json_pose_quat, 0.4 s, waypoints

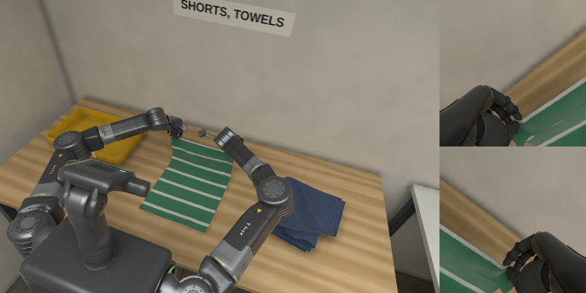R 678 -107 160, 10 0 -99, 99 1 10, 0, tips 16 48 121, 26 59 125, 4 59 125, -13 53 122, -27 55 109. L 676 135 160, 10 0 -100, -100 0 -10, 0, tips 16 -47 121, 25 -59 126, 4 -57 125, -12 -51 122, -28 -54 109. Base. Camera -166 -300 1010, 70 19 -69, 33 -94 8
{"right": {"position": [0.678, -0.107, 0.160], "rotation": [0.035, 0.703, 0.709, 0.036], "gripper": 0.000, "thumb": [0.016, 0.048, 0.121], "index": [0.026, 0.059, 0.125], "middle": [0.004, 0.059, 0.125], "ring": [-0.013, 0.053, 0.122], "little": [-0.027, 0.055, 0.109]}, "left": {"position": [0.676, 0.135, 0.160], "rotation": [0.034, -0.708, 0.705, -0.035], "gripper": 0.000, "thumb": [0.016, -0.047, 0.121], "index": [0.025, -0.059, 0.126], "middle": [0.004, -0.057, 0.125], "ring": [-0.012, -0.051, 0.122], "little": [-0.028, -0.054, 0.109]}, "base": [0.000, 0.000, 0.000]}

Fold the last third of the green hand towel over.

{"right": {"position": [0.678, -0.108, 0.159], "rotation": [0.034, 0.703, 0.709, 0.036], "thumb": [0.020, 0.075, 0.104], "index": [0.020, 0.039, 0.117], "middle": [0.005, 0.048, 0.120], "little": [-0.027, 0.056, 0.109]}, "left": {"rotation": [0.033, -0.708, 0.705, -0.034], "thumb": [0.020, -0.074, 0.104], "index": [0.020, -0.038, 0.116], "middle": [0.005, -0.046, 0.120]}}
